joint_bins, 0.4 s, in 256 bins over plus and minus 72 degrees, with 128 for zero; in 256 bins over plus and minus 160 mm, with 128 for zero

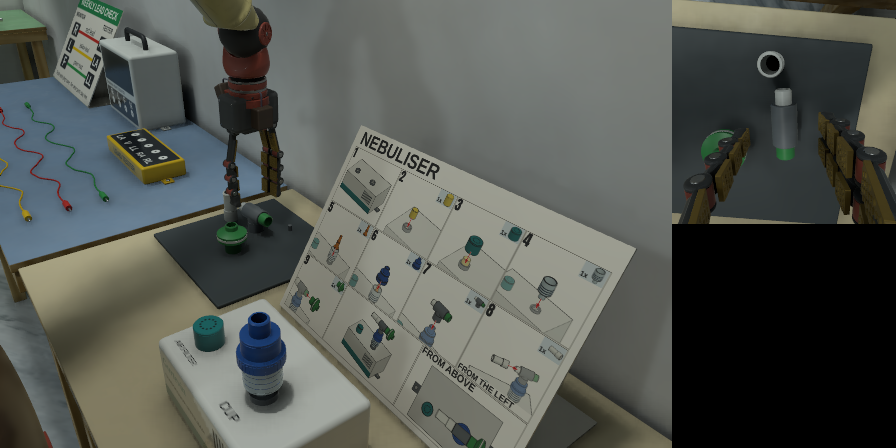R joints -28 37 26 71 0 47 110, 634 319 92, -1 0 -100, 99 13 -1, 66. Torso joints 252. Camera 198 -529 550, 52 70 -49, 81 -59 1

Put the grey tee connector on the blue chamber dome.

128 134 130 126 128 122 128 87 128
